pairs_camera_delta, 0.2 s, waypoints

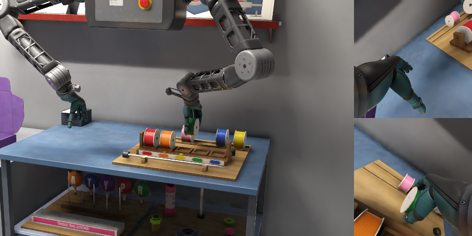R 54 35 1758, -4 97 23, 30 -21 93, 74, tips 16 4 124, 21 93 126, 4 93 125, -13 93 121. L -403 17 1684, -3 97 23, -30 21 -93, 96, tips 15 12 123, 21 -106 124, 4 -106 125, -13 -107 122. Base. Camera 544, 3 -97 -23

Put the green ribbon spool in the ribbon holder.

R: position x=+39 y=+8 z=-26 rotation rx=+0.0 ry=+0.1 rz=-0.1 grip=-15 thumb thumb_x=+0 thumb_y=+20 thumb_z=-1 index index_x=+0 index_y=-9 index_z=+1 middle middle_x=+0 middle_y=-6 middle_z=+0 ring ring_x=+1 ring_y=-3 ring_z=+0 | L: position x=+0 y=+0 z=+0 rotation rx=+0.1 ry=+0.0 rz=+0.0 | base forward=+0 left=+0 turn_left=+0.0
